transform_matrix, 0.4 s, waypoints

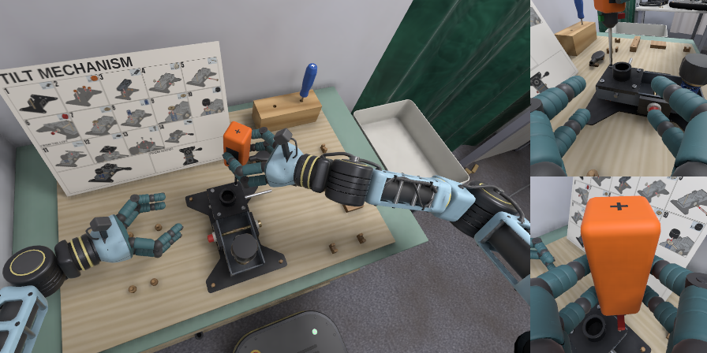R 546 81 216, 68 65 -33, 70 -72 2, 35, tips 19 -25 129, 19 26 131, -19 27 131, -19 -25 130. L 491 247 126, 24 -94 -22, -97 -25 -1, 59, tips 19 38 131, 19 -38 131, -19 -37 132, -19 38 131. Base. Camera 253 182 692, 42 -25 -87, -33 -94 11
right matrix: 0.230 0.695 0.681 0.546 0.242 -0.719 0.652 0.081 0.943 0.015 -0.333 0.216; gripper: 0.035; thumb: 0.019 -0.025 0.129; index: 0.019 0.026 0.131; middle: -0.019 0.027 0.131; ring: -0.019 -0.025 0.130
left matrix: 0.047 -0.969 0.243 0.491 -0.216 -0.247 -0.945 0.247 0.975 -0.008 -0.221 0.126; gripper: 0.059; thumb: 0.019 0.038 0.131; index: 0.019 -0.038 0.131; middle: -0.019 -0.037 0.132; ring: -0.019 0.038 0.131
base: 0.000 0.000 0.000

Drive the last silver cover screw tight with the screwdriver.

right matrix: 0.247 0.679 0.692 0.547 0.237 -0.734 0.636 0.080 0.939 0.007 -0.343 0.217; gripper: 0.021; thumb: 0.019 -0.003 0.122; index: 0.018 -0.010 0.113; middle: -0.020 -0.011 0.112; ring: -0.020 0.010 0.114
left matrix: 0.044 -0.969 0.242 0.492 -0.220 -0.246 -0.944 0.248 0.975 -0.012 -0.224 0.125; gripper: 0.060; middle: -0.019 -0.038 0.132; ring: -0.019 0.038 0.132
